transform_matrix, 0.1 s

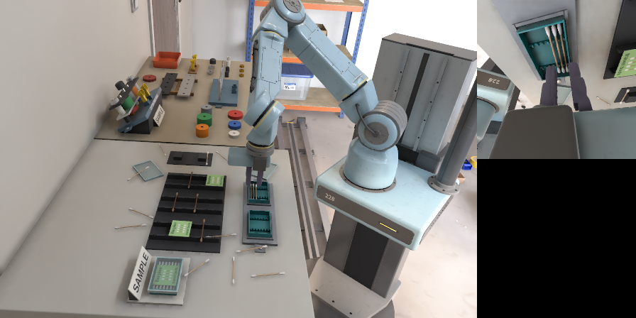R 399 -161 45, 0 0 -100, 65 -76 0, 16. Camera 1060 328 639, -64 -54 -54, -67 74 5
matrix: 0.760 0.649 0.002 0.399 0.649 -0.760 -0.004 -0.161 -0.001 0.004 -1.000 0.045; gripper: 0.016

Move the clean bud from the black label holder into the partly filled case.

matrix: 0.756 0.655 0.002 0.399 0.655 -0.756 -0.003 -0.187 -0.001 0.004 -1.000 0.058; gripper: 0.008
